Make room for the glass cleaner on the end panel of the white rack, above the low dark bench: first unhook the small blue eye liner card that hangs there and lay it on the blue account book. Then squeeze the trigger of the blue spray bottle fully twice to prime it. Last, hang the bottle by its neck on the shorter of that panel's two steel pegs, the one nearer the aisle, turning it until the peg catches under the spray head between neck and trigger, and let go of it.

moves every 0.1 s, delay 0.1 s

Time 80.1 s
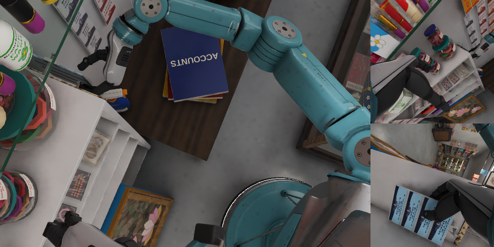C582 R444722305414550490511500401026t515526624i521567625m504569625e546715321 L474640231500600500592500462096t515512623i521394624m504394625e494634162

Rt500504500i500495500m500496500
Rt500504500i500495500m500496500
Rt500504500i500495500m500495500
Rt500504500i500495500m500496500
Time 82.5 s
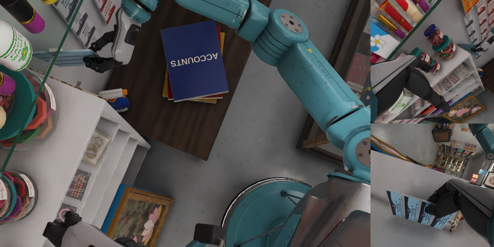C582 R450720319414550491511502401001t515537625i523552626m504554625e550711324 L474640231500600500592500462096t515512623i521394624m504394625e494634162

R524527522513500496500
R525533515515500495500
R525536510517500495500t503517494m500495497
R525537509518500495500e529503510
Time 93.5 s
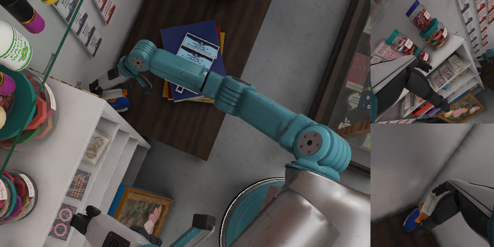C582 R442828318495598481401493486096t515488623i521605624m504606625e532774304 L474670231500600500592500462096t515512623i521394624m504394625e482664164

R500506499
R500503500
hold
hold
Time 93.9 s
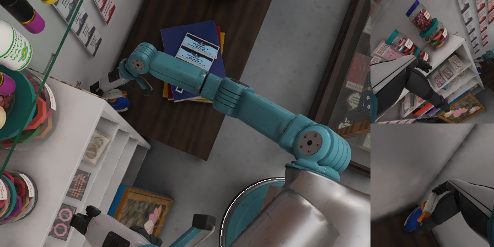C582 R442830318495598482401493486096t515488623i521605624m504606625e531774304 L474669231500600500592500462096t515512623i521394624m504394625e482664164

hold
Rt500509501i500495501m500495500
hold
Rt500508501i500498501m500495500
Rt500501500i500503499m500495500
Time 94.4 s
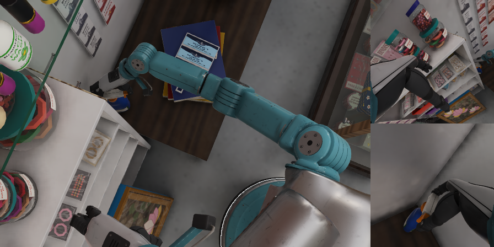C582 R442830318495598482401492486091t515495624i521601626m504602625e531774304 L474669231500600500592500462096t515512623i521394624m504394625e482664164

Rm500495500
Rt500508501i500498500m500498500
Rt500520502i500491502m500495501
Rt501531501i499484503m500491501
Rt501532500i499482503m500489501
Rm500488500
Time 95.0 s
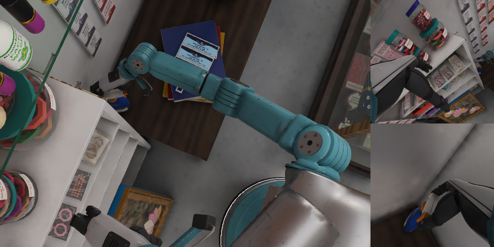C582 R442830318495598482401492486087t515499625i521600626m504600625e532774304 L474669231500600500592500462096t515512623i521394624m504394625e482664164

Ri499482503
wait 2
R501497500
R503494499500501499500
R511493496500507500500
R521493492500514500500
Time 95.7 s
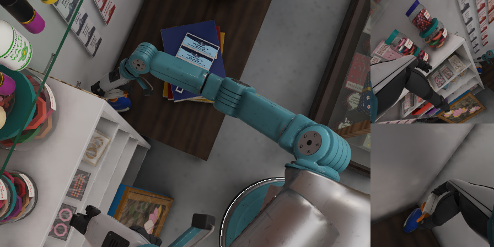C582 R443829318495598482401493488086t515498624i521599626m504600625e536778304 L473670231500600500592500462096t515512623i521394624m504394625e482664164

R527495490500517500500
R527494490500517501500 L500500500
R527495490500517501500
R527496490500518500500
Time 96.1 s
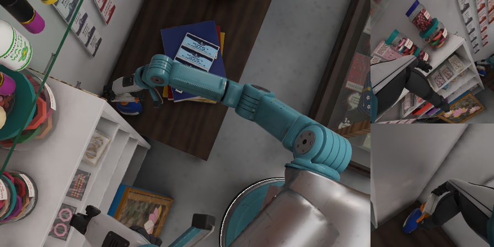C582 R455828314491598484401493512086t515498624i521599626m504600625e554788300 L474670231500600500592500462096t515512623i521394624m504394625e482664164

R526499490500517500500
R525499491500516500500
R521501492500514500500
R516503494500510500500
